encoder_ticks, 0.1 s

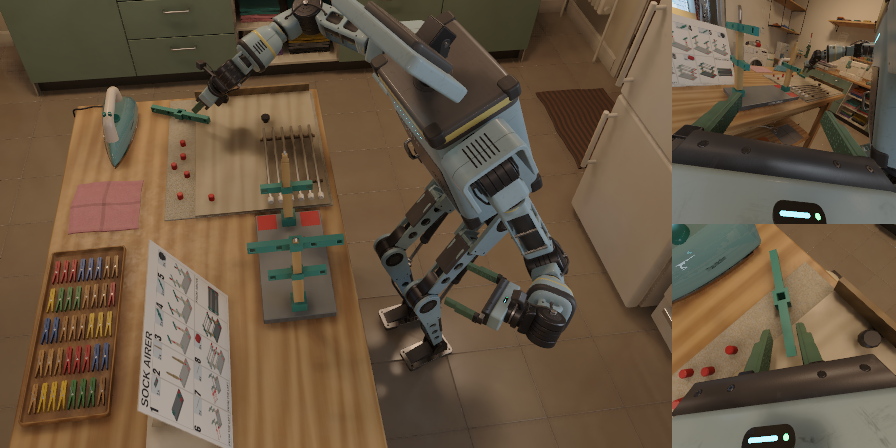R joints 124 66 -120 84 -127 54 82, 601 -586 78, 46 -45 -77, -69 -72 1, 34. L joints -6 17 69 119 -46 100 -64, 214 422 186, 56 -83 -1, -83 -56 0, 110. Torso joints 418. Base. Camera 832 1089 1384, -26 -60 -76, -92 38 2
3454,2793,677,3002,598,2662,2982,34,1985,2245,2831,3398,1527,3189,1322,110,418,0,0,2048

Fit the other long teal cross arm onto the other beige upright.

3447,2787,678,2986,608,2652,2974,34,1985,2245,2831,3398,1527,3189,1322,110,418,0,0,2048
